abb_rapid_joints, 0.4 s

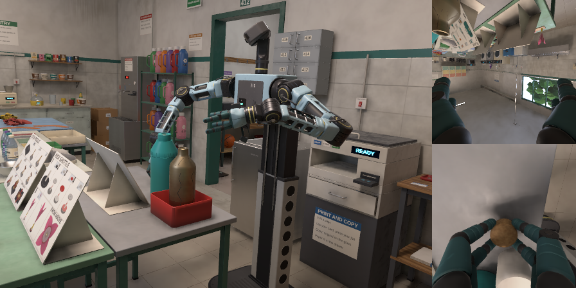R joints 74 57 -124 79 -92 41 20, 425 -389 37, 0 0 -100, -99 -12 0, 24, tips 19 -20 130, 19 20 131, -19 19 130, -19 -19 131. L joints -16 59 23 118 105 -39 -129, 522 299 437, 76 -60 -24, 62 78 -1, 112, tips 18 86 119, 19 -87 118, -19 -87 119, -19 87 119. Torso joints 860. Base. Camera 1124 1301 590, -53 -83 -19, -85 53 5
T_ROB_R: MoveAbsJ [73.9,56.7,-124.2,79.3,-91.5,41.3,19.7], vmax, fine, tool0;
T_ROB_R: g_MoveTo 23.5;
T_ROB_R: Set_thumb [18.7,-19.9,130.5];
T_ROB_R: Set_index [18.6,19.9,130.6];
T_ROB_R: Set_middle [-18.6,18.8,130.4];
T_ROB_R: Set_ring [-18.6,-19.4,130.8];
T_ROB_L: MoveAbsJ [-16.0,59.2,22.6,118.0,104.8,-39.0,-128.9], vmax, fine, tool0;
T_ROB_L: g_MoveTo 111.7;
T_ROB_L: Set_thumb [18.1,86.3,118.6];
T_ROB_L: Set_index [18.6,-87.0,118.2];
T_ROB_L: Set_middle [-18.6,-86.6,118.6];
T_ROB_L: Set_ring [-18.6,86.6,118.6];
Set_torso [860.4];
Set_base [0.0,0.0,0.0];

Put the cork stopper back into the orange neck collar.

T_ROB_R: MoveAbsJ [81.1,62.8,-123.9,88.5,-94.4,47.9,18.5], vmax, fine, tool0;
T_ROB_R: g_MoveTo 7.5;
T_ROB_R: Set_thumb [18.6,-13.7,128.5];
T_ROB_R: Set_index [18.6,8.4,126.3];
T_ROB_R: Set_middle [-18.6,8.1,126.6];
T_ROB_R: Set_ring [-18.6,-7.4,126.4];
T_ROB_L: MoveAbsJ [-16.1,59.1,22.7,118.0,104.8,-39.0,-128.9], vmax, fine, tool0;
T_ROB_L: Set_thumb [18.2,86.6,118.3];
T_ROB_L: Set_middle [-18.6,-87.0,119.1];
T_ROB_L: Set_ring [-18.6,86.5,118.7];
Set_base [0.0,0.2,0.0];
